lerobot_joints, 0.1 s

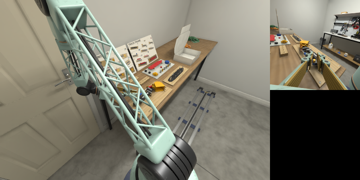R joints 4 48 126 -53 77 -7, 431 -293 94, -62 -73 -30, -77 64 1, 18. Torso joints 72. Base. Head -49 42. Camera 35 147 659, 49 -56 -67, -75 -66 0
{"j1.pos": 4.4, "j2.pos": 47.5, "j3.pos": 125.6, "j4.pos": -52.6, "j5.pos": 76.8, "j6.pos": -6.6, "grip.pos": 10, "t1.pos": 72.2, "forward.pos": 0.0, "left.pos": 0.0, "turn_left.pos": 0.0, "pan.pos": -49.0, "tilt.pos": 42.0}

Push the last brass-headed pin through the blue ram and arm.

{"j1.pos": 3.6, "j2.pos": 43.7, "j3.pos": 125.0, "j4.pos": -51.0, "j5.pos": 79.6, "j6.pos": -10.0, "grip.pos": 33, "t1.pos": 72.4, "forward.pos": 0.0, "left.pos": -0.1, "turn_left.pos": 0.0, "pan.pos": -49.0, "tilt.pos": 42.0}
